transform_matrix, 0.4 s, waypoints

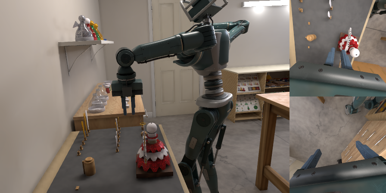R 248 -397 1186, 0 0 -100, 0 100 0, 110. L 39 678 1053, 7 -8 -99, -73 -68 0, 20. Base. Camera -484 1193 1306, 63 -73 -26, -77 -64 -5
right matrix: -1.000 0.002 0.001 0.248 0.002 1.000 -0.001 -0.397 -0.001 -0.001 -1.000 1.186; gripper: 0.110
left matrix: 0.681 -0.729 0.074 0.039 -0.725 -0.685 -0.078 0.678 0.107 -0.001 -0.994 1.053; gripper: 0.020
base: 0.000 0.000 0.000

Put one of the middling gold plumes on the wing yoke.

right matrix: -1.000 0.001 0.001 0.248 0.001 1.000 0.000 -0.397 -0.001 0.000 -1.000 1.186
left matrix: 0.698 -0.715 -0.037 0.172 -0.714 -0.699 0.046 0.606 -0.059 -0.006 -0.998 0.998
